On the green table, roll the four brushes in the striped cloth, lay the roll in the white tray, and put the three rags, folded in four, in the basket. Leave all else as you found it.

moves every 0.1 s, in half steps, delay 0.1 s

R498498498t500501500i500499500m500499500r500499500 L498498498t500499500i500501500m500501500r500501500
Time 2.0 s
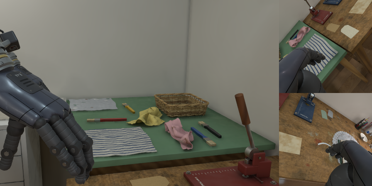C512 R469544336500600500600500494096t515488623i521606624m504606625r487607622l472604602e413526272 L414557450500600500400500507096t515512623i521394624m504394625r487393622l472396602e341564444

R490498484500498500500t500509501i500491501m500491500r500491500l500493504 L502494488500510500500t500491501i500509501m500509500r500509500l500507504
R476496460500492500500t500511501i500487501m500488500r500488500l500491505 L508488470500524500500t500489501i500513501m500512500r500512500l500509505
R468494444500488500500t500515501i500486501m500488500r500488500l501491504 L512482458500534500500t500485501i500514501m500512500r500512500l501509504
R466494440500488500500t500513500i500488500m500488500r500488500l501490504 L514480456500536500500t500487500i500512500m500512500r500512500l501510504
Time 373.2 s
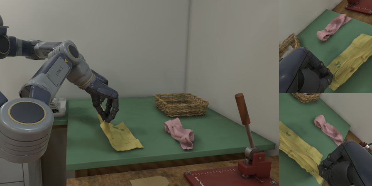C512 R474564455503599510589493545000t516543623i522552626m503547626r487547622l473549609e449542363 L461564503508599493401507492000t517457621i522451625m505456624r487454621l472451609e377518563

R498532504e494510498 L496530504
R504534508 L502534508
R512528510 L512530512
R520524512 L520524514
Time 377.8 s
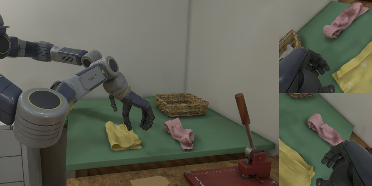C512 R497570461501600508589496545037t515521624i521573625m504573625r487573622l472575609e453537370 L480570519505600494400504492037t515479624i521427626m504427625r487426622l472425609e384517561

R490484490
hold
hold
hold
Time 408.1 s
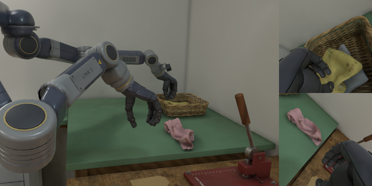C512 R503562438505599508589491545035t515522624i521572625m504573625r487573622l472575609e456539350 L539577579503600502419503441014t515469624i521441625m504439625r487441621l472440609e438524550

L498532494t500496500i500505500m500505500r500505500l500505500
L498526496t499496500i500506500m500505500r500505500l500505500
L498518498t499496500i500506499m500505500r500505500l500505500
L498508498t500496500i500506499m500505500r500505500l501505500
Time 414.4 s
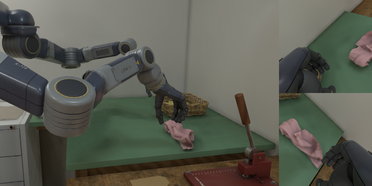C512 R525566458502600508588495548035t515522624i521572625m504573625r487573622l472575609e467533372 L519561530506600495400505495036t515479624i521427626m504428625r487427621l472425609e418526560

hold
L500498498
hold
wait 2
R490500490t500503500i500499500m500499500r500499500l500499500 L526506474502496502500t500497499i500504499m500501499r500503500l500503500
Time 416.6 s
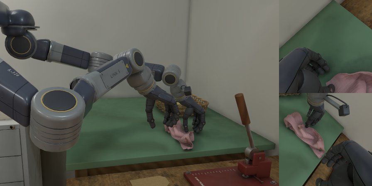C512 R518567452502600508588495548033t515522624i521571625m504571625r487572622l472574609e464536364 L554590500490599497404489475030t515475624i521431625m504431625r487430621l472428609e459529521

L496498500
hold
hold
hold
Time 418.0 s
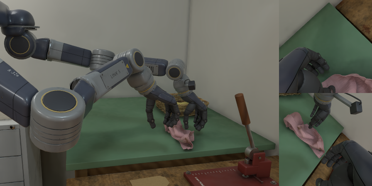C512 R518567451502600508588494547033t515522624i521571625m504571625r487572622l472574609e464536364 L553585494483598496405483475035t515478624i521428625m504428625r487427621l472425609e462525516

L498510506
L500520510e502502492
L498524506
L498520502t500497500i500503500m500503500r500503500l500503500
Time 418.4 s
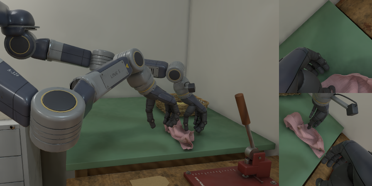C512 R518567451502600508588494548033t515522624i521571625m504571625r487572622l472574609e464536364 L554588496483599496405483475035t515478624i521428625m504428625r487427621l472425609e462526516

L494512498t501491499m500502500
L492502498t500497500i500502500m500503500
L492498500i500501500r500505500l500505500
L490498500t500493498i500504499m500503499r500505500l500505500
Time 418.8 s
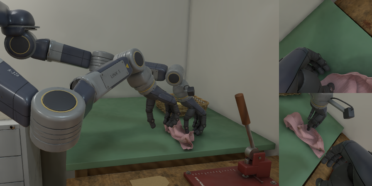C512 R518567451502600508588494547033t515522624i521571625m504571625r487572622l472574609e464536364 L553590496483599496405483475027t515473624i521431625m504430625r487430621l472428609e461527516

L490498498t500499500i500502500m500503500r500502500l500503500
L492498498t500498501i500507501m500504501r500505500l500506500
L492498498t500500502i500502501m500504501
L490498498t500494500i500504500m500505500r500505500l500506500
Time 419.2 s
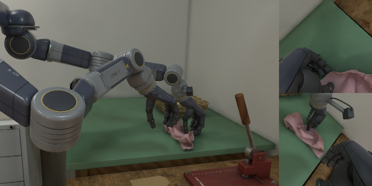C512 R518567451502600508588494548033t515522624i521571625m504571625r487572622l472574609e464536364 L552590495483599496405483475022t515471624i521435626m504434625r487435621l472434609e461527518

L490498498t500495500i500506500m500506500r500505500l501504500
L492498498t500495500m500505500r500505500l501506500
L492498498t500496500i500505500m500505500r500505500l500506500
L492498498t500495500i500506500m500506500r500505500l500506500
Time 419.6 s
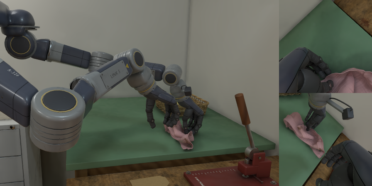C512 R518567451502600508588494548033t515522624i521571625m504571625r487572622l472574609e464536364 L551590495483599496405483475010t515466625i521441626m504441626r487442622l473441609e460528519

Lt500495500i500506500m500506500r500505500l500506500
Lt500495500i500506500m500506500r500505500l500506500
Lt500495500i500507499m500506500r500505500l500505500
Lt500494500i500507499m500506500r500505500
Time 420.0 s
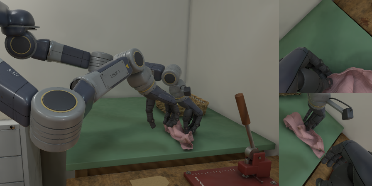C512 R518567451502600508588494548033t515522624i521571625m504571625r487572622l472574609e464536364 L550590495483599496405483475000t515461625i521447626m504448626r487448622l472449610e460528520

Lt500493499m500505499r500505500
Lt500492498m500503499
Lt502477491i498513495m501506496
Lt504465482i497521491m501510494
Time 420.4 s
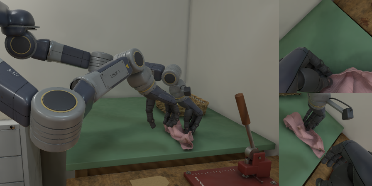C512 R518567451502600508588494548033t515522624i521571625m504571625r487572622l472574609e464536364 L550590495483599496405483475000t515460626i522448626m504451626r487453622l472451610e460528520

Lt506459476i496524488m501512493
Li496525488
hold
hold
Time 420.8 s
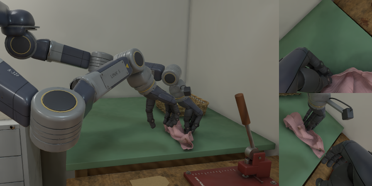C512 R518567451502600508588494548033t515522624i521571625m504571625r487572622l472574609e464536364 L550590495483599496405483475000t515458625i522449626m506452625r487453622l472451610e460528520

L496490500i496524488
L494478504
L492468510502500496500
L488464516502500492500t505461477
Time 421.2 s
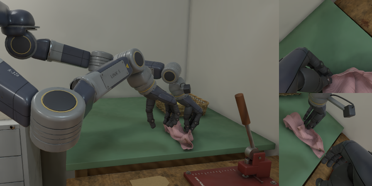C512 R518567451502600508588494548033t515522624i521571625m504571625r487572622l472574609e464536364 L550586496484599496404484475000t515458625i522449626m506452625r487453622l472451610e459527522

L482458524502500490500
L474454532502500488500e476486554
L470456538504504488500
L470464536502506488500
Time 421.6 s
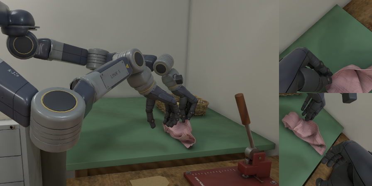C512 R518567451502600508588494548033t515522624i521571625m504571625r487572622l472574609e464536364 L546578502492600498403492475000t515458625i522449626m506452625r487453622l472451610e455525531

L480478522502504492500
hold
hold
L498498496
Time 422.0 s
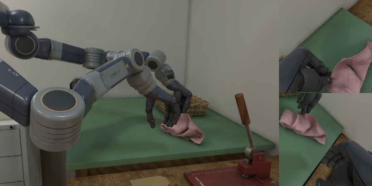C512 R518567452502600508588494547033t515522624i521571625m504571625r487572622l472574609e464536364 L543575506497600500403497478000t515458625i522449626m506452625r487453622l472451610e449525539

hold
hold
hold
L480494508498504498500
L462490516496508498500
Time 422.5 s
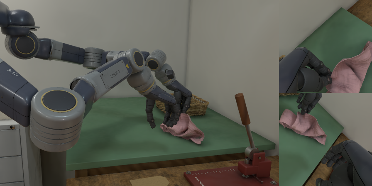C512 R518567452502600508588494548033t515522624i521571625m504571625r487572622l472574609e464536364 L543575506497600500403497478000t515458625i522449626m506452625r487453622l472451610e449524539

L454486520496510498500
L454486520496510496500
L454488522496508498500e458504536
L454490522496506498500e458502534
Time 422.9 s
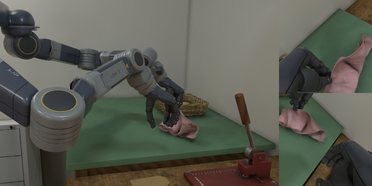C512 R518567452502600508588494548033t515522624i521571625m504571625r487572622l472574609e464536364 L534572509499600497401498484000t515458625i522449626m506452625r487453622l472451610e440527547

L454490522496506498500e456504532
L452490524498506500500
L452490524498508500500
L456490520496506498500
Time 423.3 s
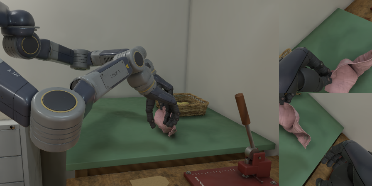C512 R518567452502600508588495548033t515522624i521571625m504571625r487572622l472574609e464536364 L525570514500600495401499489000t515458625i522449626m506452625r487453622l472451610e430527554

L472492512
L490496502500502500500
hold
hold
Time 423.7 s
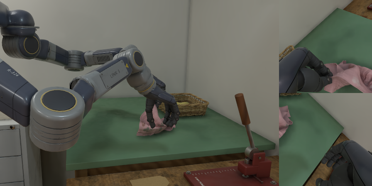C512 R518567452502600508588494548033t515522624i521571625m504571625r487572622l472574609e464536364 L518569517501600493400500492000t515458625i522449626m506452625r487453622l472451610e423529557

hold
hold
hold
hold
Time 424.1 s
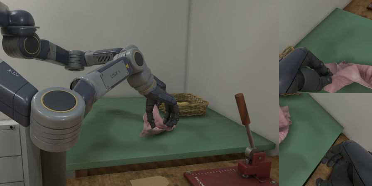C512 R518567452502600508588494548033t515522624i521571625m504571625r487572622l472574609e464536364 L519569517501600493400500492000t515458625i522449626m506452625r487453622l472451610e424529557

hold
hold
hold
hold
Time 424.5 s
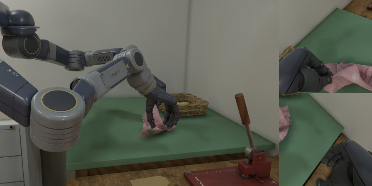C512 R518567452502600508588495548033t515522624i521571625m504571625r487572622l472574609e464536364 L519569517501600493400500492000t515458625i522449626m506452625r487453622l472451610e424529557

R490500506506510502500t500495500i500505500m500505500r500505500l500505500
R484502514514522506500
R482502518516526506500
R480502516516526506500
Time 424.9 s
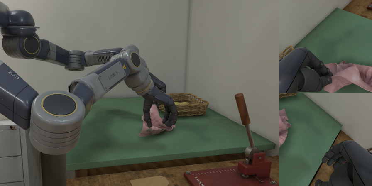C512 R515567454500599515593494535042t515518624i521575625m504576625r487576622l472578609e463539366 L519569517501600493400500492000t515458625i522449626m506452625r487453622l472451610e424529557

R480502516516526506500e496516512
R480502516516528506500e496516512
R482502516516528504500e494518516
R482504518516526504500e494522518
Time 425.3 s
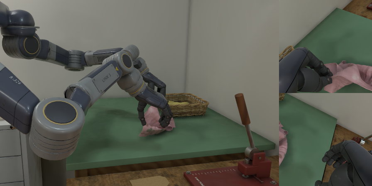C512 R512568459500596527599495515043t515518624i521576625m504576625r487577622l472579609e462543368 L519569517501600493400500492000t515458625i522449626m506452625r487453622l472451610e424529557

R480506524518528502500e492524522
R478508528520530500500e490528526
R478508530520532500500e490528530
R480510530520532500500e490528534
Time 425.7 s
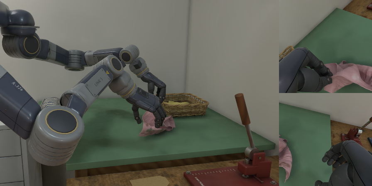C512 R508569464506592538600496495043t515518624i521576625m504576625r487577622l472579609e460548372 L519569517501600493400500492000t515458625i522449626m506452625r487453622l472451610e424529557

R480510532520530498500e488526536
R478512532520532498500e488524538
R478510530520532498500
R480510528518530498500
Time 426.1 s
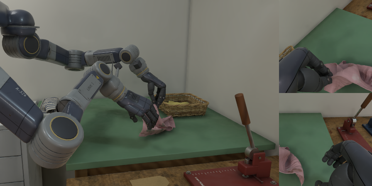C512 R504572472517585549596498471043t515518624i521576625m504576625r487577622l472579609e458553380 L519569517501600493400500492000t515458625i522449626m506452625r487453622l472451610e424529557

R486506518512518500500
hold
L498498498
hold
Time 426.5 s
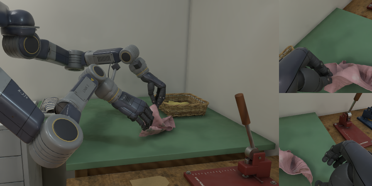C512 R502573475523582553592500460043t515518624i521576625m504576625r487577622l472579609e456556385 L519569517501600493400500492000t515458625i522449626m506452625r487453622l472451610e424529557

hold
hold
R504532520t500501500m500499500r500499500l500499500
R508564538
R508566540e496506528
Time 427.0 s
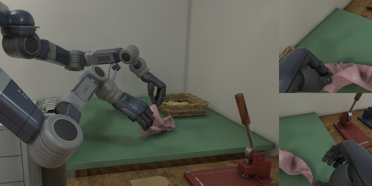C512 R503575477522582553592500460043t515518624i521576625m504576625r487576622l472579609e455557386 L519569517501600493400500492000t515458625i522449626m506452625r487453622l472451610e424529557

R510548530
R508532520
R504524512
R502512504
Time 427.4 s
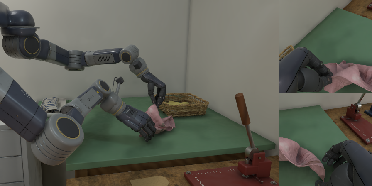C512 R505587484522582553592500461042t515519624i521576625m504575625r487576622l472578609e454558392 L519569517501600493400500492000t515458625i522449626m506452625r487453622l472451610e424529557

R500502500
Rr500501500
hold
Rt500504500i500496500m500496500r500496500l500496500
Ri500495500m500495500l500495500
Rt500504500i500495500m500495500r500495500
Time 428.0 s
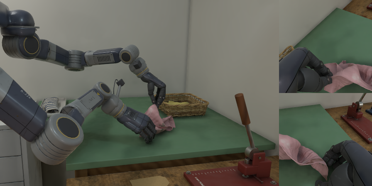C512 R506588485523582553592500460040t515519624i521575625m504575625r488575621l472577609e454558393 L519569517501600493400500492000t515458625i522449626m506452625r487453622l472451610e424529557

Rt500504500i500495500m500495500r500495500l500495500
Ri500495500m500495500r500495500l500495500
Rt500503500i500495500m500495500r500495500l500495500
Rt500504500i500495500m500495500r500495500l500495500
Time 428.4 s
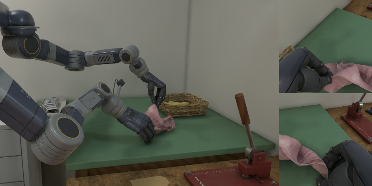C512 R506588485522582553592500461029t515524624i521568625m504568625r488569621l472570609e454558392 L519569517501600493400500492000t515458625i522449626m506452625r487453622l472451610e424529557

Ri500495500m500495500r499496500l500494500
Rt500504500i500495500m500495500r499496500l500494500
Rt500504500i500495500m500495500r500496500l501494500
Rt500504500i500495500m500495500r500495500l501494500
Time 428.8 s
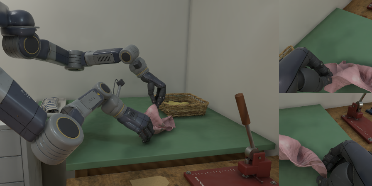C512 R506588485522582553592500461019t515528624i521562625m504562625r487565621l472563609e454558392 L519569517501600493400500492000t515458625i522449626m506452625r487453622l472451610e424529557

Rt500504500i500495500m500495500r500495500l500494500
Rt500504500i500494500m500494500r500495500l500495500
Rt500504500i500494500m500494500r500495500l500494500
Rt500504500i500494500m500494500r500495500l500494500
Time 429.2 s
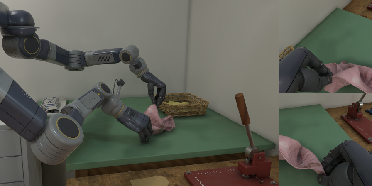C512 R506588485522582553592500461006t515533624i521555626m504554626r488558621l472556609e454558392 L519569517501600493400500492000t515458625i522449626m506452625r487453622l472451610e424529557

Rt499505500i500494499m500494499r500496500l500494500
Rt499505500i500494498m500495499r500496500
Rt500505500r500496500
Rt500507500r500496500
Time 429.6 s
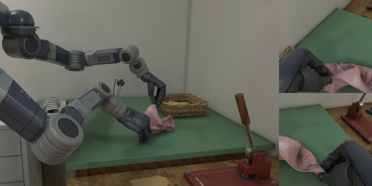C512 R506588485522582553592500461000t515536625i521550626m504549626r488554621l472550610e454558392 L519569517501600493400500492000t515458625i522449626m506452625r487453622l472451610e424529557

Rt500511497i500495499m500497499r500494500
Rt502525490i499487495m501493497
Rt503533484i498481492m501490495
Rt503531485i497483492
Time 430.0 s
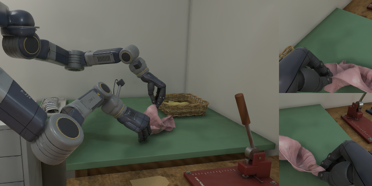C512 R506588485522582553592500461000t516538625i522550626m504548626r488547621l472549610e454558392 L519569517501600493400500492000t515458625i522449626m506452625r487453622l472451610e424529557

Rt502528487i496484493
Rt503529486i498483492
Rt503530486
Rt503530486i496483492
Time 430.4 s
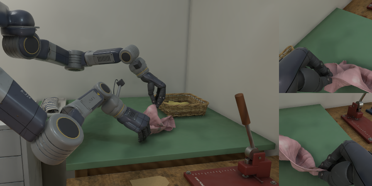C512 R506589485522582553592500461000t516540625i522550626m503546625r488546621l472549610e454558392 L519569517501600493400500492000t515458625i522449626m506452625r487453622l472451610e424529557

Rt503530485i497481491
R498496498500498500500t503531485
R502480494494490502500t503532484i496480491 L492492500
R508464488488482504500t503529486i498481491 L486484504500500498500
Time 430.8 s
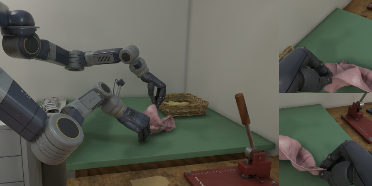C512 R505588485521582553593501462000t515541625i521551626m503546625r488546621l472549610e454558392 L519569517501600493400500492000t515458625i522449626m506452625r487453622l472451610e424529557

R512454486486478504500t502521491i498486494m502495497 L484480506
R510454486484476504500t502520492i498487495m502496498e528462486 L484480504500500498500
R512452486484476502500e528458486 L486476504500500498500
R514448486484474500500e526460486 L486474504500500498500
